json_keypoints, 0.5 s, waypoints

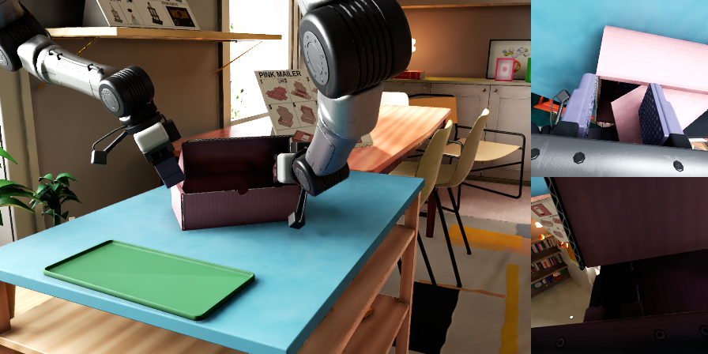R 311 -281 105, 87 45 -19, -46 89 3, 2. L 193 -76 106, 20 -37 -91, 88 47 0, 45. Base. Camera -698 -441 341, 95 20 -25, 20 -98 0
{"right": {"points": [206.6, -335.0, 128.2, 316.1, -290.5, 104.7, 305.9, -270.7, 105.4]}, "left": {"points": [169.3, -31.3, 214.4, 221.7, -60.3, 105.5, 164.5, -91.1, 105.6]}, "base": [0.0, 0.0, 0.000]}

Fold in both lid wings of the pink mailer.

{"right": {"points": [205.8, -334.9, 124.7, 315.0, -289.3, 102.3, 305.9, -271.6, 102.9]}, "left": {"points": [171.5, -26.6, 216.2, 223.9, -55.8, 107.3, 166.7, -86.5, 107.4]}, "base": [-0.3, 0.1, 0.000]}
